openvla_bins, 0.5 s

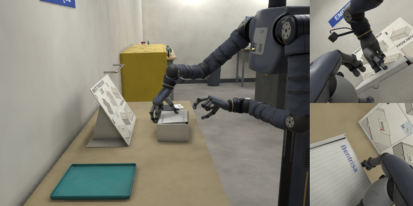R 52 64 1424, 26 91 31, -88 35 -30, 96, tips 19 -12 123, 23 104 125, 6 107 126, -10 41 66, -21 39 60. L 214 42 1393, -79 59 18, 61 77 18, 50, tips 15 -15 124, 24 -81 126, 6 -79 125, -10 -40 66, -22 -39 59. Base. Camera 508, -3 -97 -25

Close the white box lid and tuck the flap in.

129 130 129 124 121 139 255 124 128 128 128 128 128 128 128 128 128 128 128 128 128 128 128 127 128 128 128 128 132 128 128 128 128 128 128 128 128 128 128 128 128 128 128 128 128 128 128
